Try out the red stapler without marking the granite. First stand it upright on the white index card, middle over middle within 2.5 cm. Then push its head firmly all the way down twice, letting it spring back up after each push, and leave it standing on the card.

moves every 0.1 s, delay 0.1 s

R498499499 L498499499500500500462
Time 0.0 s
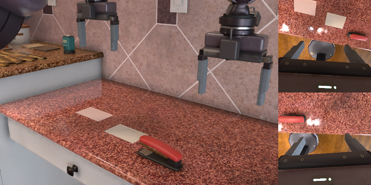C518 R545550393500600500583500444110e510462328 L469537467500600500583500444110e394459450

L500502497501503499500
L503506494502507498500
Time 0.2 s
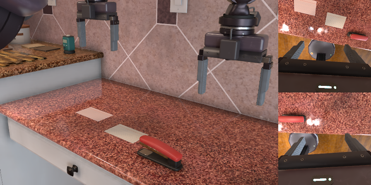C518 R545550393500600500583500444110e511462328 L469537467500600500583500444110e394459450

R499499500 L506510491502511497500
L510513488503515496500
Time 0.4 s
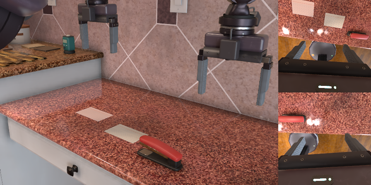C518 R545550393500600500583500444110e510462328 L470539465502600502579500438096e394459450

L511515487504517496500
L511516486504517496500
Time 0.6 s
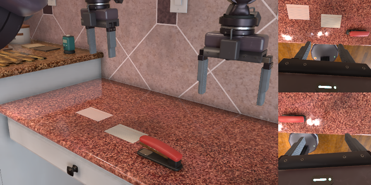C518 R545550393500600499583500444110e511462328 L473543462505600504571499429072e394460451

L511516486504517496500
L511515486504517495500
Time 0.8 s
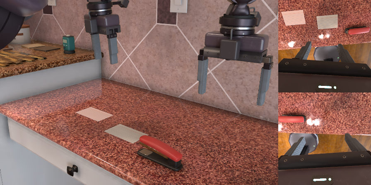C518 R545550393500600500583500444110e511462328 L476546459508599506561500420072e394461451

L512515486503517495500e505504499
L512515486503518496500
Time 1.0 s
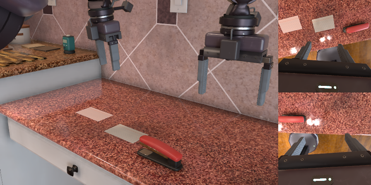C518 R545550393500600500583500444110e511462328 L478550456513599508550500413072e395462451

L511515486504518496500
L511515486504517495500
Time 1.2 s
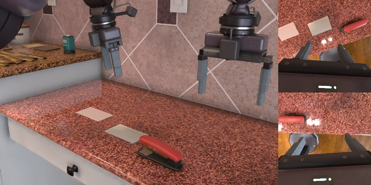C518 R545550393500600500583500444110e511462328 L481553453517598508537501407072e396462451

L512515486504517495500
L512514486504517495500
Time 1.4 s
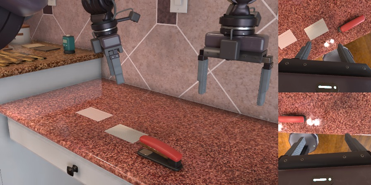C518 R545550393500600500583500444110e511462328 L484557450521597509525503403072e397464451

L511515485504517496500
L511515485503517496500e509506496
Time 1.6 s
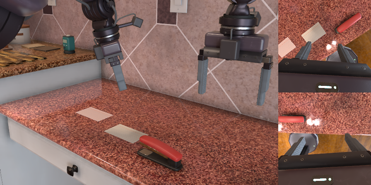C518 R545550393500600500583500444110e511462328 L487560447525596508512506401072e399465451

L512515485503518495500e509506495
L512515486504518495500
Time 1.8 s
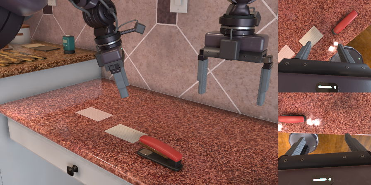C518 R545550393500600500583500444110e511462328 L490564444529595507499508400072e400466450

L511515485504517495500
L511514485504517495500
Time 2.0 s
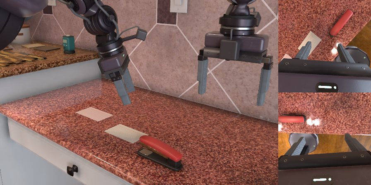C518 R545550393500600500583500444110e510462328 L493567441534594506485511402072e402467449

L511515485504517496500e509517502
L512514485504517496500
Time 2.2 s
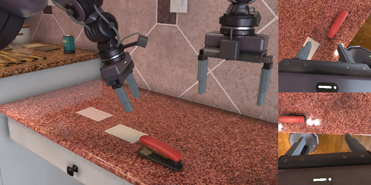C518 R545550393500600500583500444110e510462328 L496571438537593504473515405072e404469448

L511515485503517496500e509518501
R498499499 L511515485503517495500e508520502
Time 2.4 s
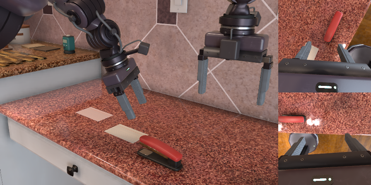C518 R545550393500600500583500444110e510462328 L499574434540592502461519410072e406473449

L511515484504517495500e507521502
L511514485504517495500e508522501
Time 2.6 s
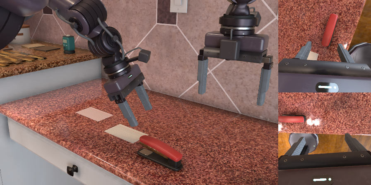C518 R545550393500600500583500444110e511462328 L502578431543590498450522416072e407477450

L509512487503515496500e507521501
L507510489503512497500e505519501
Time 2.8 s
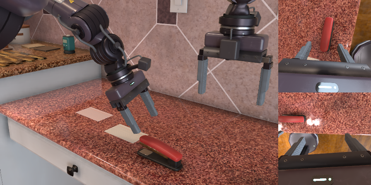C518 R545550393500600500583500444110e510462328 L504581428546589495441526424072e408481450

L504506493502508498500e504514500
Le502507500
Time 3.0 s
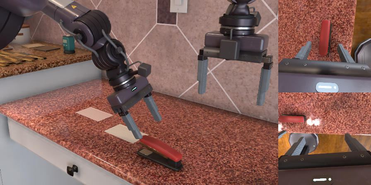C518 R545550393500600500583500444110e510462328 L506584426547588493435529430072e409485450

hold
L498499500
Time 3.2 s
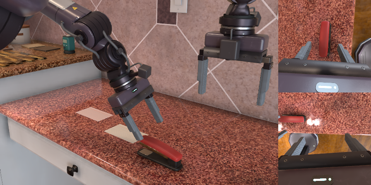C518 R545550393500600500583500444110e510462328 L506584425547588493434529431072e410486450

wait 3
L498498499
L497498499
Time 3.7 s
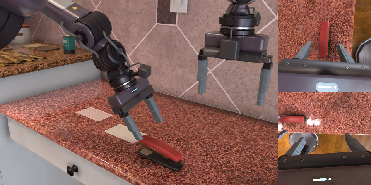C518 R545550393500600500583500444110e511462328 L506584425547588493434529430072e409486451

hold
hold
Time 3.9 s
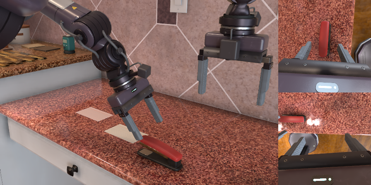C518 R545550393500600500583500444110e511462328 L506584425547588493434529430072e409486451

L500500500
L502504500
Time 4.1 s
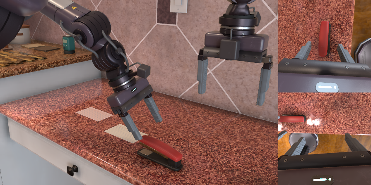C518 R545550393500600500583500444110e511462328 L506584425547588493434529430072e409486451

L504510499e506515497
L508516498e507525497
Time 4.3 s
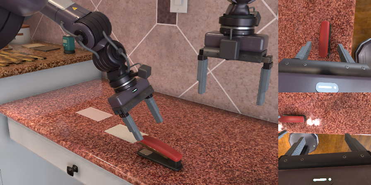C518 R545550393500600500583500444110e511462328 L507584425547588493434529430072e410487450

L511520498e509529494
L511522499e509531493
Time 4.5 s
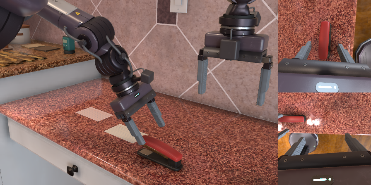C518 R545550393500600500583500444110e510462328 L509588425547588492434529430072e411492450

Re501501504 L511521499e509530490
L508517498e507525490
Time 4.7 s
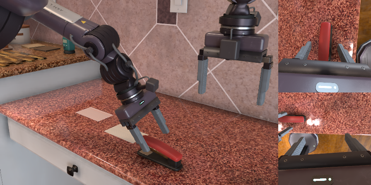C518 R545550393500600500583500444110e510462328 L511593425547588492434529430072e413498448

L506511499
L502506499
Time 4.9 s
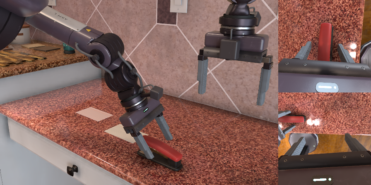C518 R545550393500600500583500444110e511462328 L514597425547588492434529430072e414504447

hold
hold
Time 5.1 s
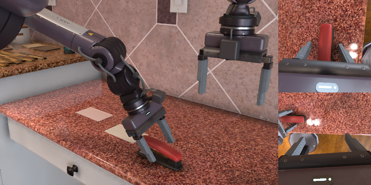C518 R545550393500600500583500444110e511462328 L515599424547588492434529430072e415505445

L499498500500500499460
L499499500500500499460
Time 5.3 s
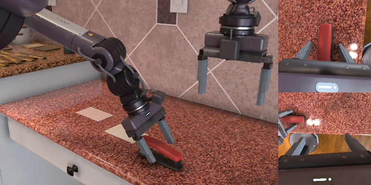C518 R545550393500600500583500444110e511462328 L515599424547588492434529430072e415506446

L499499500500500500460
L498499500500500500460
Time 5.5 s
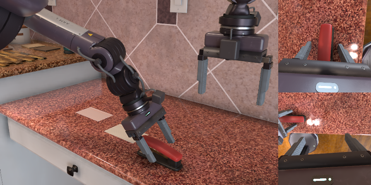C518 R545550393500600500583500444110e511462328 L515599424548588492435530430071e415506446

L498498500500500500460
L498499500500500500460
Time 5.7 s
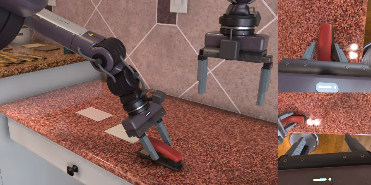C518 R545550393500600500583500444110e511462328 L515599424547588492434529430042e415506446

L499499499500500500490
L499499499500500500490
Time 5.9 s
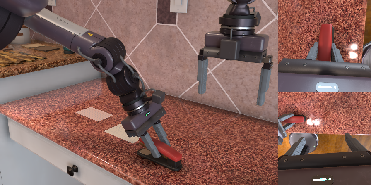C518 R545550393500600500583500444110e511462328 L515599424547588492434529430033e415506446

L499499500500500500490
hold
hold
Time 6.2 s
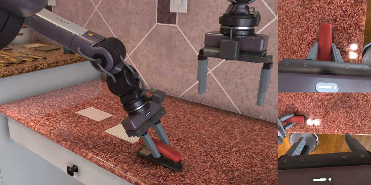C518 R545550393500600500583500444110e511462328 L515599424547588492434529430033e415506446

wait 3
L498491500
L498482501
